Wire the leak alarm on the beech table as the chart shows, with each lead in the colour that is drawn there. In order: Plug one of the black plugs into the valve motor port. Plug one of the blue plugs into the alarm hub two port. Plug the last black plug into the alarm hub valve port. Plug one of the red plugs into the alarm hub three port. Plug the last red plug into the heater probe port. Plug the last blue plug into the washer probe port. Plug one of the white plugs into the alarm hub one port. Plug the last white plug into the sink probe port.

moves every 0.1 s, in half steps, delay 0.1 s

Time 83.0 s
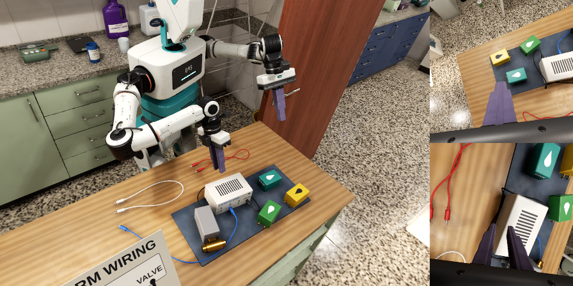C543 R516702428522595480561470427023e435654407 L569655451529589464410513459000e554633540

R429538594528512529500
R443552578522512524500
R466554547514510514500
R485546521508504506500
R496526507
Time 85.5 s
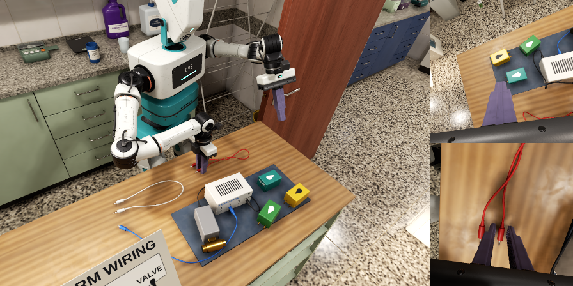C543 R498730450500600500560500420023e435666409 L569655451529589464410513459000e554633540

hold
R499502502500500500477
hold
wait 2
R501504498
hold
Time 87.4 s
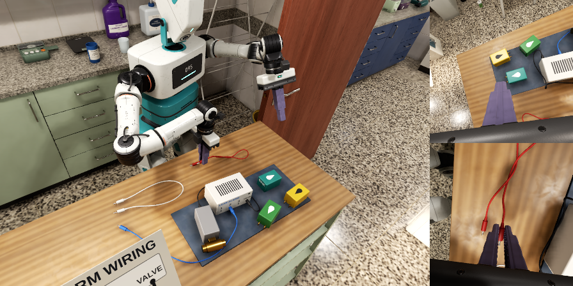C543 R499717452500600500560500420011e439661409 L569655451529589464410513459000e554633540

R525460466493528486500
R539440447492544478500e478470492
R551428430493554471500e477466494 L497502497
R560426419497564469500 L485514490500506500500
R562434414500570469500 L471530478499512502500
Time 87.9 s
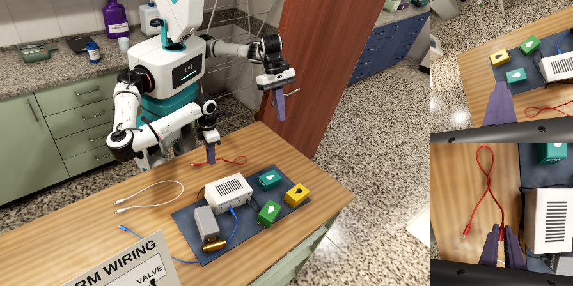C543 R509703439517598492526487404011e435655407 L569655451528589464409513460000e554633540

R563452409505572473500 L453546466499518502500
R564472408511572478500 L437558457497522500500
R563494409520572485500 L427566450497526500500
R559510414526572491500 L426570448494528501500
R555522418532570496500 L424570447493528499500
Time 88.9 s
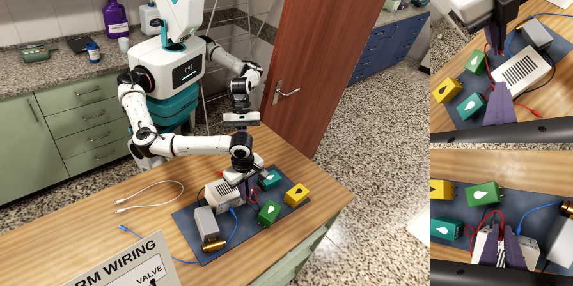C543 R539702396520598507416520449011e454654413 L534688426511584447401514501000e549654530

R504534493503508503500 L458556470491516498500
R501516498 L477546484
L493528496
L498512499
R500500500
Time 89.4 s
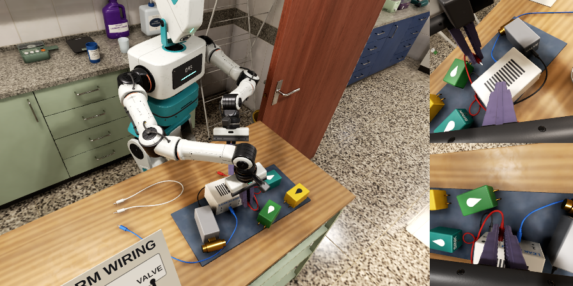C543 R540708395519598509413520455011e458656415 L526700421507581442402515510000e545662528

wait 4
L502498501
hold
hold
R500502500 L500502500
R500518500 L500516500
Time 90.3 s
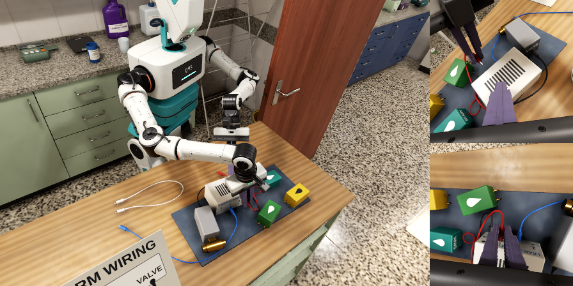C543 R540708395518598509413520455011e459656415 L526700421507581442402515509000e546662529

R500538500 L500532500
R500552500 L500536500
R500554500 L500532500
R499550502 L502526501
R497540503 L504524501503500500500
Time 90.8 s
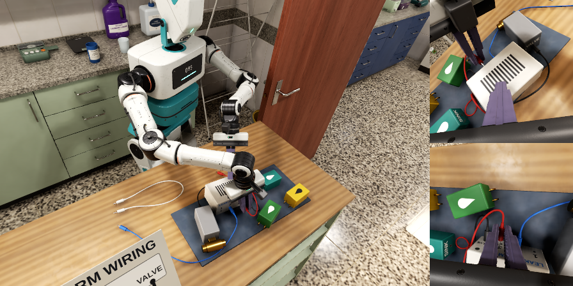C543 R540717395518598509413520455011e458661415 L526706421507581442402515509000e546666529

R496526507 L506530502506500499500
R495514509 L509538502508498499500
R498508506 L509540502
R500504500503500500500
hold
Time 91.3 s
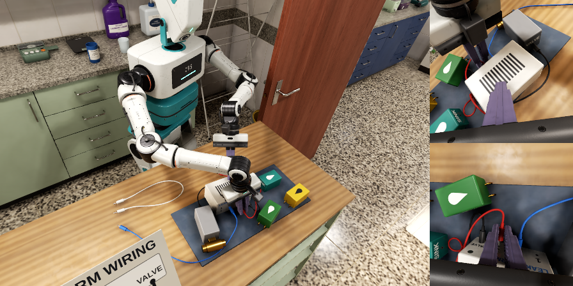C543 R539724397519598508413520455011e455664414 L526707421507582442402515510000e545666529

hold
hold
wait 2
R505506494
hold
hold
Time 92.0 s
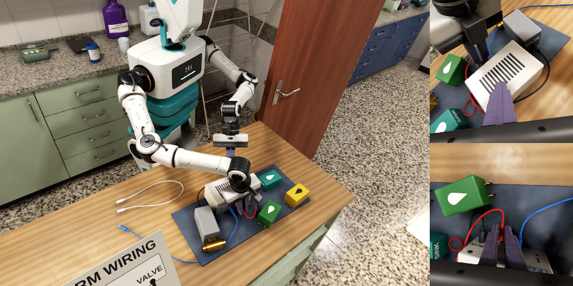C543 R539724397519598509413521455011e456664414 L526707421507581442402515510000e545666529

L509540502
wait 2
R503504500
R500504503
R498504506
R498506506
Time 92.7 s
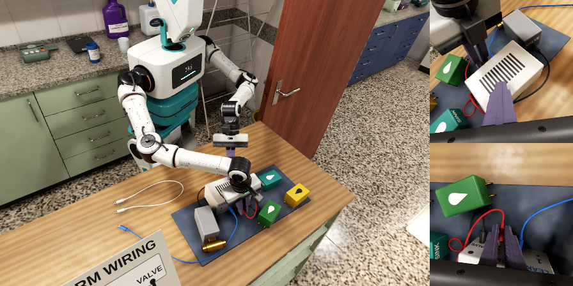C543 R539724397519598509413521455011e456664414 L526707421507581442402515510000e545666529

R499506507
R501506506503498503500
hold
R502506504
hold
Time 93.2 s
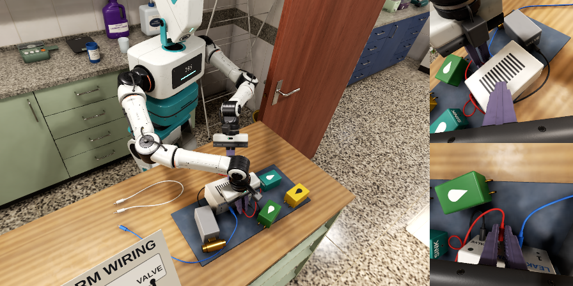C543 R538724398518598509413521455011e455665414 L526707421507581442402515510000e545666529

hold
R498504509
R494504516
R494504516
R496506517506498502500
R496508520
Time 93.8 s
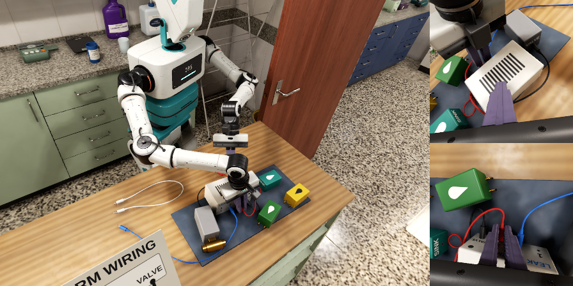C543 R538724399519598508413521455011e453665413 L526707421506582443402515510000e545666529

R496508520507496504500
R499508517507498504500
R497508519
hold
hold
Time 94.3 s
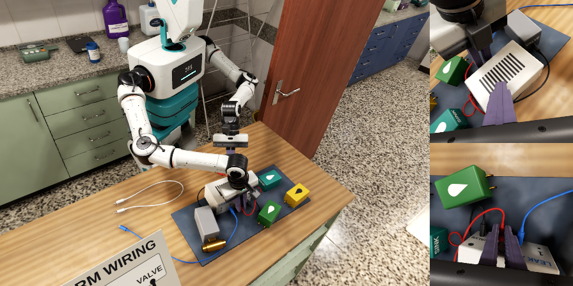C543 R537724400519598509413521455011e453665413 L526707421506582443402515510000e545666529

hold
R501504508503498503500
R503502500500500500500
R504502495
R504502493500500500500
hold
R504502495
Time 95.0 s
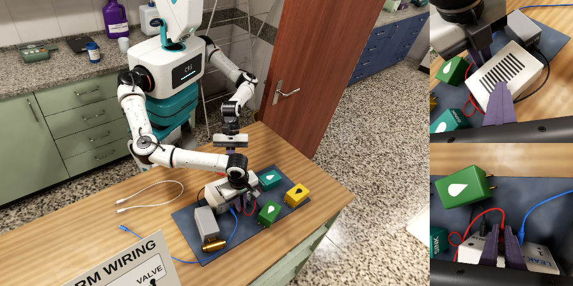C543 R537724400518598509413520455011e453665413 L526707421507581442402515510000e545666529

R502504501503500500500
R499504507
R499504510504498501500
R499504507503498503500 L509536502
R500504503 L504518501503500500500
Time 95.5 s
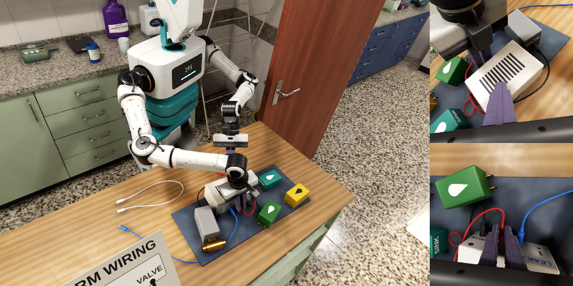C543 R537724400519598509413521455011e452665413 L526707421507582443402515510000e545666529

R503502500502500501500 L502498501500500500500
R501502498 L500494500
hold
L498496499
hold
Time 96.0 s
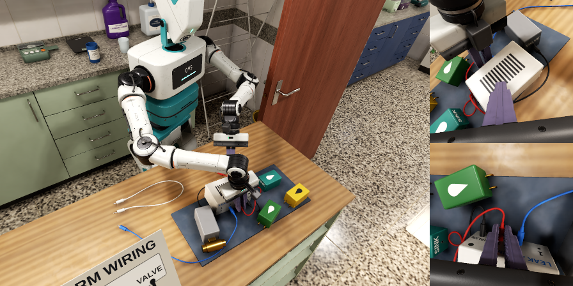C543 R537724400518598510413520455011e453665413 L526707421506582443401514510000e546666530

hold
R501502498498500499512 L502480501500500500523
R501498498 L508458506504498501500
R498482496 L534450525519490503500
R494456495 L557456547535482505500
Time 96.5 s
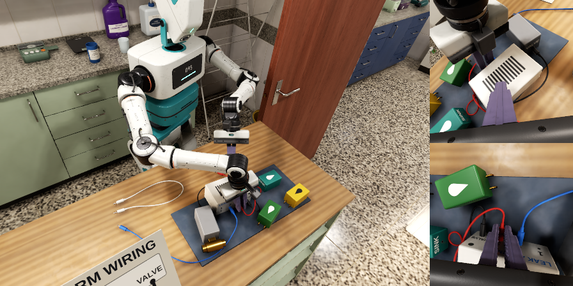C543 R537724400518598509413521454011e452665413 L527702421507582444401514509000e546663529

R486432491494502498500 L567472569544470513500
R481420482484502494500 L564492582547460521500
R466432469468504489500 L554510585544450529500
R458450463453506484500 L541522581538444529500
R463468469458504485500 L530534580535442529500
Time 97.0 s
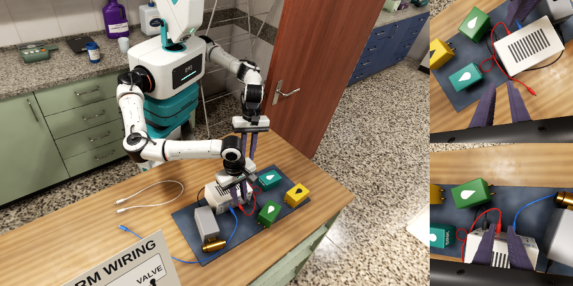C543 R533707396524597495414519454023e444659409 L543696440503598480402499480023e544650526

R477480481471502488500 L522538576534442528500
R489492491485502496500 L518542572532440527500
R497500497496500499500 L513542568534440525500
L511542564535444521500
L511536556533452517500
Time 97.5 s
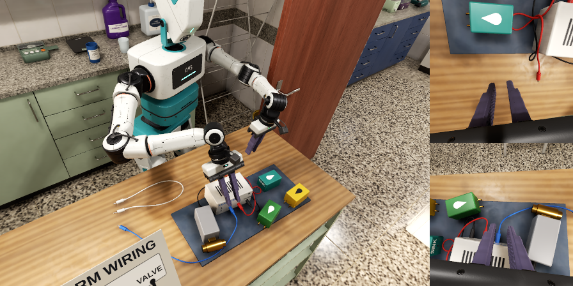C543 R527702391532590472414515452023e432658407 L549706460479598506430489429023e546655528

L507526542525464513500
L505516528518476507500
L503508515510488503500
L499504504
hold
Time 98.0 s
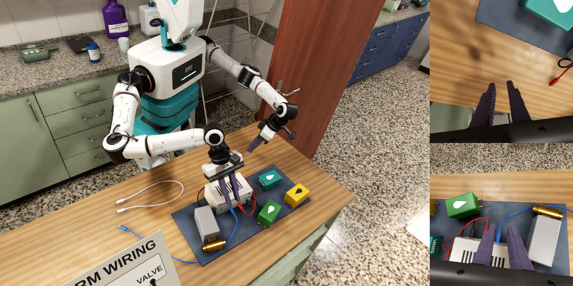C543 R527702391532591472414515451023e432658407 L551712471465592517456500410023e546657528

hold
hold
hold
R499500502
R497498503
hold
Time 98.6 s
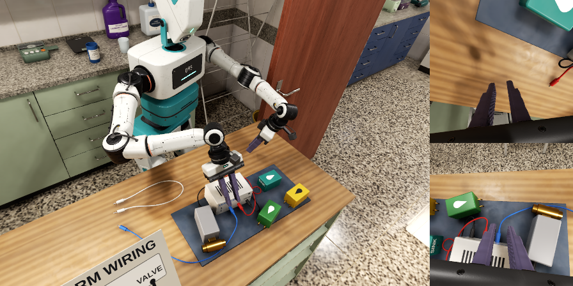C543 R527702391532591472414515451023e432658407 L550712471465592517456500410023e546658528

hold
hold
B500500498
B500500488
B500500471
R497500497 B500500455
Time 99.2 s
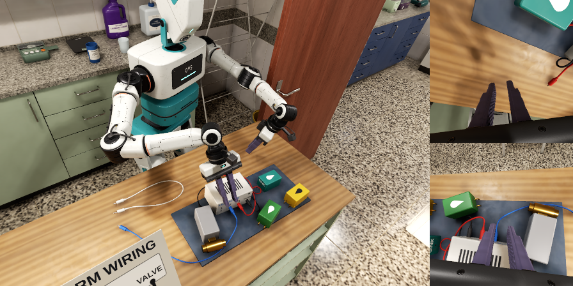C543 R523702390531591471413515454023e430658407 L549712468465592518454500411023e546658527

R494500498 L497500498 B500500443
R496500499 B500500437
R498500499500502500500 B500500436
R500500500 B500500442
B500500452
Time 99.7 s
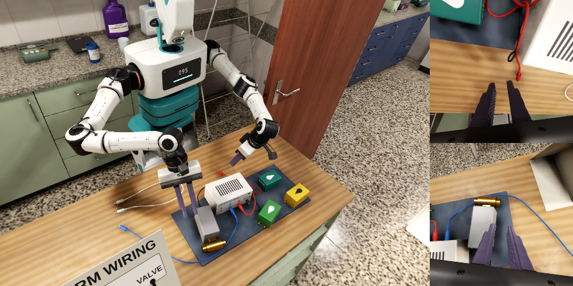C543 R490702377525591465405515472023e402658414 L532712449469592525437500422023e540657506

R504500502 B500500467
B500500485
R506500502 L504500501
R504500501
R500500500500498500500
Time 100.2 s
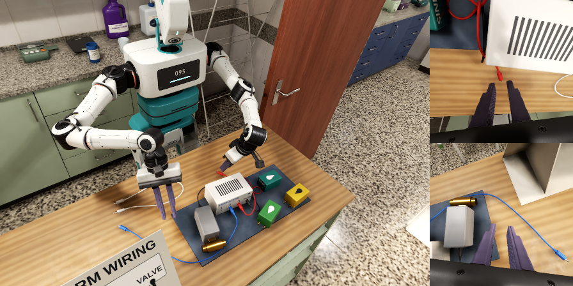C543 R474702374521591463403515483023e389658420 L522712441472592528429500429023e536657497

hold
R498500499500500500500
hold
hold
L497512503493498491500
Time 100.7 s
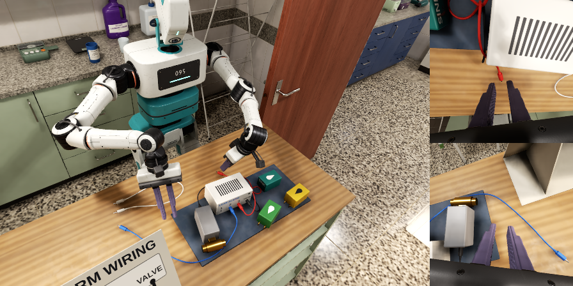C543 R474702374521591463403515482023e389658420 L522712441472592528429500429023e537658497

L495526507483496483500e564532535
L493536512480496479500e566530545
L491542513478496479500e558520544
L489544513479496481500e545514534
L492538510489498489500e523510519
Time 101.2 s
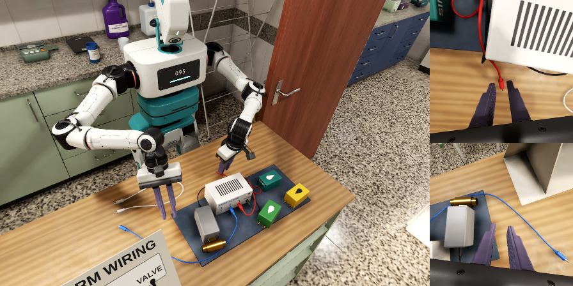C543 R474702374521591463403515482023e389658420 L520721444488599511432500427023e550664506

L496532505e504512506
L497528501
L500520500
L500510500
hold
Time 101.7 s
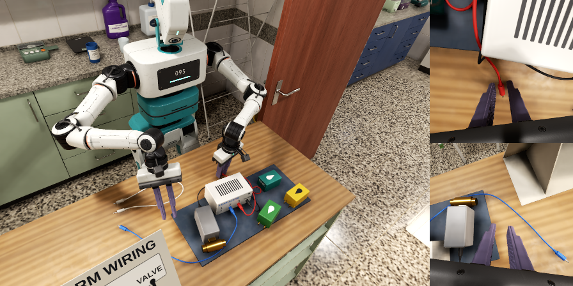C543 R474702374521591463403515482023e389658420 L520728445491599509432500427023e552667509

hold
hold
L500498500500500500477
hold
hold
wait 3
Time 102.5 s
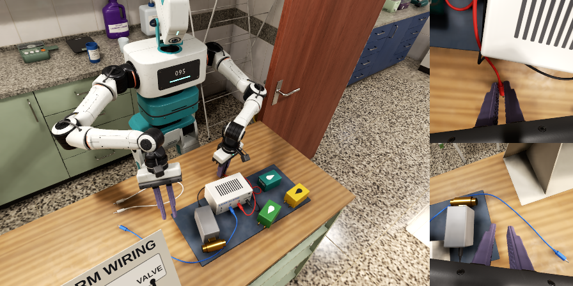C543 R474702374521591463403515482023e389658420 L519728445491599509432500427011e552667509

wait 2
L500492500
L503476499
L504458495
L507446494
L506446496
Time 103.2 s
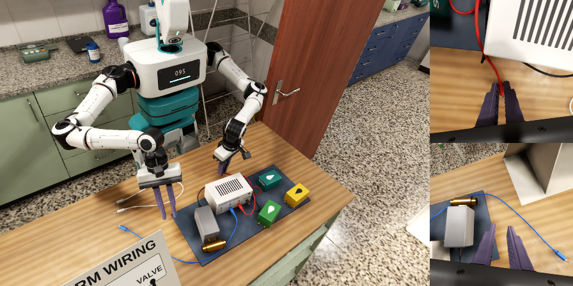C543 R474702374521591463403515482023e389658420 L520723444491599508432500427011e553664508

L503456497
L501472498
L501488498
hold
hold
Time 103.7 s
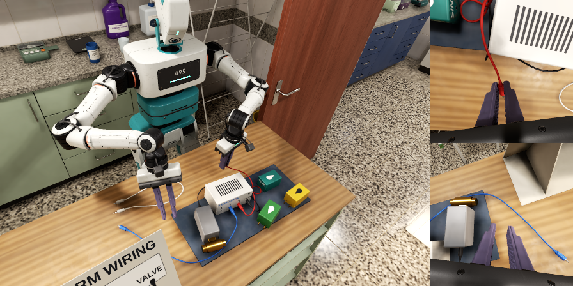C543 R474702374521591463403515482023e389658420 L521714443491599509432500427011e552659507

hold
R524500505501502496477 L519488495494488498500
R554500510503504493500 L541474488490476494500
R584500515504506491500 L565460482481462493500
R604500519504508489500 L580450477477452493500
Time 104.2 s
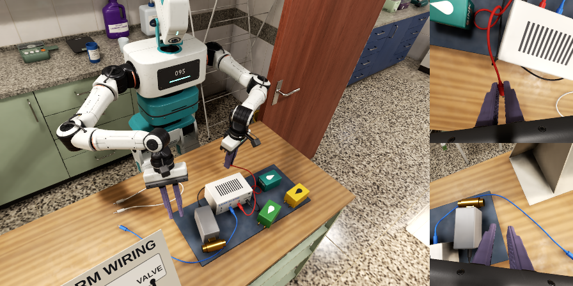C543 R482702375524590464403519484023e393658419 L527710442493600502442498419011e555658509

R618500522505508487500 L592440473472446496500
R622498521506508485500 L596438473469444497500
R622498521506508485500 L597438471470442501500
R622498521506508483500 L596442468468442505500
R624500522507508481500 L593454465467440509500
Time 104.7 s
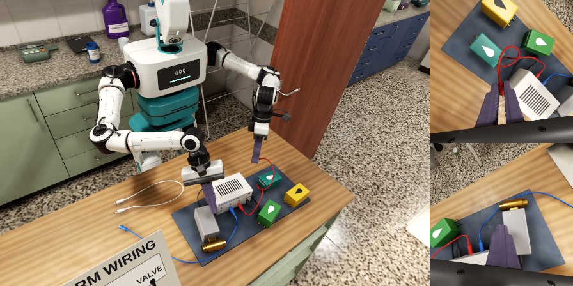C543 R511702381531589467405530492000e419660419 L550695435501597476484477404011e566652521

R624500522509508482500 L587472458467440513500
R624498524510508480500 L574498451471440521500
R622498521509506476500 L562524445474442524500
R617500519509506476500 L545552440479446526500
R604504519509504478500 L527574440483450528500
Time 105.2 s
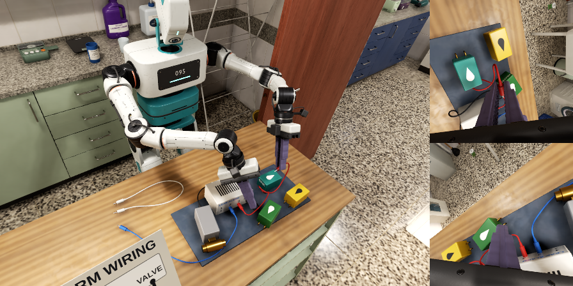C543 R547702388545585474412548504000e444659427 L573692422507587451547454425011e570656527

R570516512506502483500 L514584447489460524500
R535528503502502490500 L503582458493472519500
R511520498 L497568473496484511500
R503506499 L496548488499494504500
L499524497500498500500
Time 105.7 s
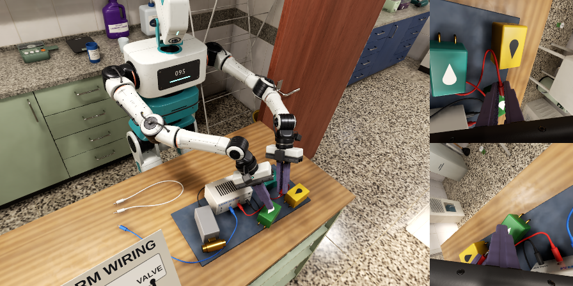C543 R561706391553581476418556508000e456660435 L576712411507584446573459446011e564666521

hold
hold
hold
R500518500 L497520501
R500536500 L496538500502498501500
R498538499 L496546499503496499500
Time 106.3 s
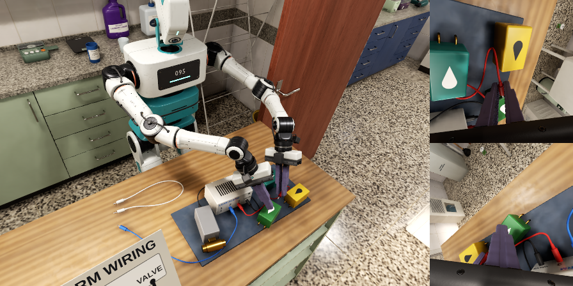C543 R560708391553581476418556508000e455661435 L576715411507584446573459446011e564668521

R500530500 L495540496
R499528502502500501500 L494526493
R500526504503500503500 L494512489
R499534508504500506500
R496544509506500507500
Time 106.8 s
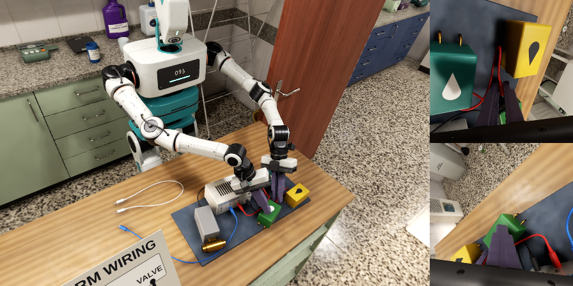C543 R560714390553581476418556508000e456664436 L574723409509585447574459447011e561671519

R496546509 L503504499
hold
hold
hold
hold
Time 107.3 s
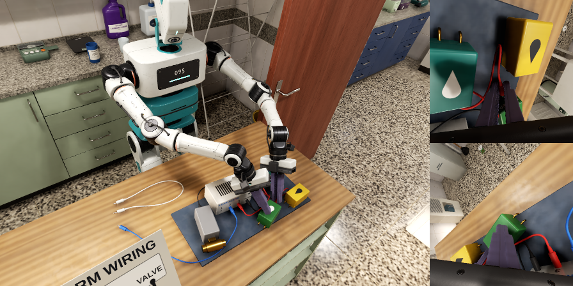C543 R560714390554581477418556508000e456664436 L573723409509584447574459447011e561671519

hold
L506506496
L508508497
R498546510
hold
L503504497
hold
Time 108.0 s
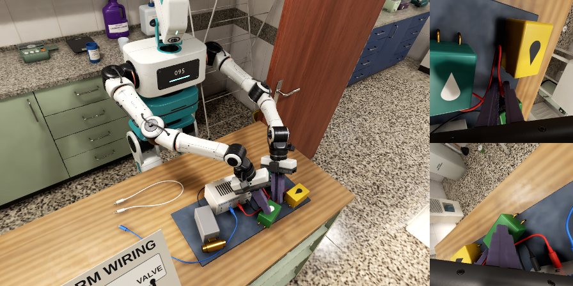C543 R560714390553581477418556508000e456664436 L574724409509584447574459447011e561672519

R498546510505498508500 L502504494
L502504490
L500502489499502502500
L496502488
L492502486497502501500
L491500486
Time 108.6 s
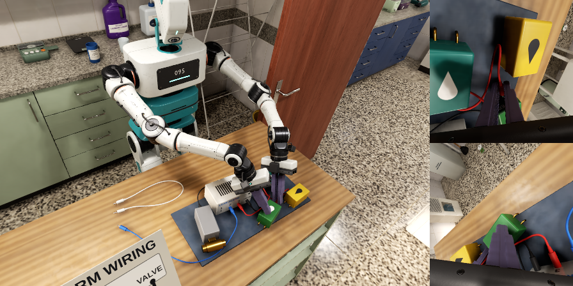C543 R560714390553582477417556508000e457664436 L574724408508585447574460446011e560671518

L491500486
hold
hold
L498502493
L506504500499500502500
L506506502
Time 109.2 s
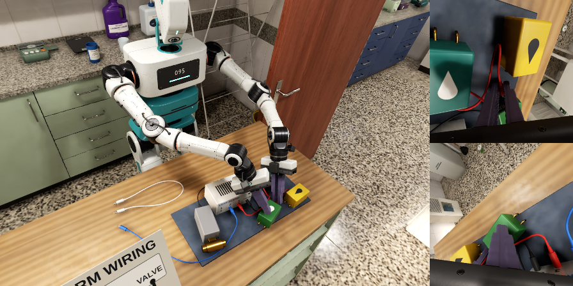C543 R560714390553582477417556508000e456664436 L574724408508584447574459446011e560671518

L506510500
L503510497
L498508493
L495504490
L494502487499502502500
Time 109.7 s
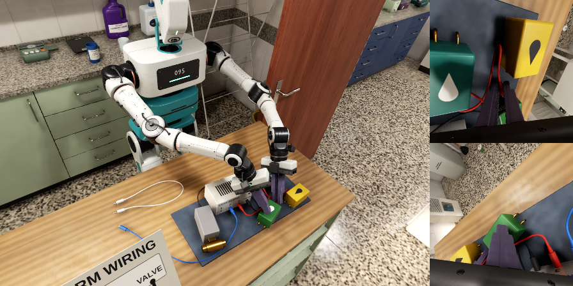C543 R560714390553582477417556508000e456664436 L574724408508584447574459446011e560672518

L492500486
L491500486
L491500486
L491500486495502502500
hold
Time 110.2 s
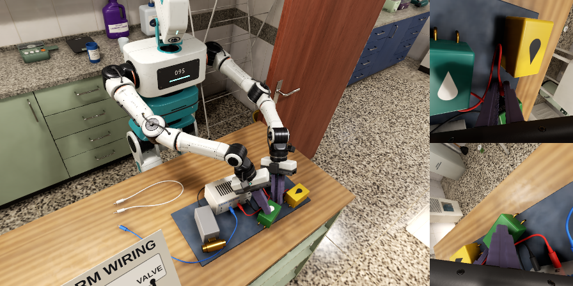C543 R560714390553582477417556508000e457664436 L574724408509585448574460446011e559671517

hold
L498502493499502502500
L506504500
L508502501
L510500497500500500500
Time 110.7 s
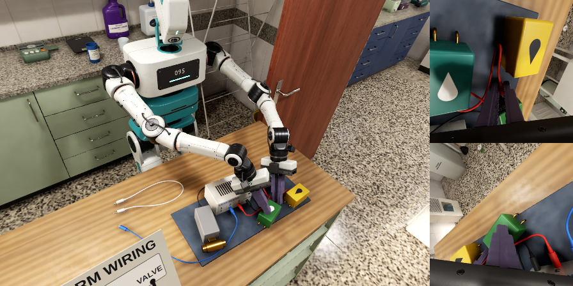C543 R560714390553582477417556508000e456664436 L574724408508585447574459446011e560672518

L505500493
L499502491
L498504489
L494502487499500502500
L491502486
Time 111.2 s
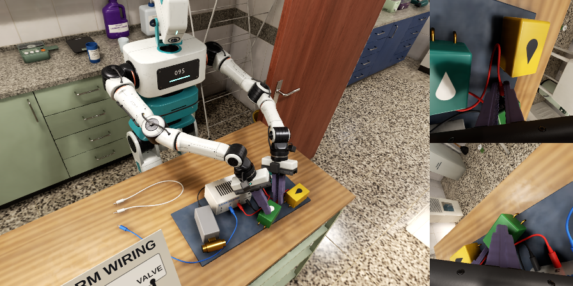C543 R560714390553582477417556508000e457664436 L574724408509585447574459446011e559671517

L491500486497502503500
hold
L491500486
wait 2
L498502493497502501500
L506504502
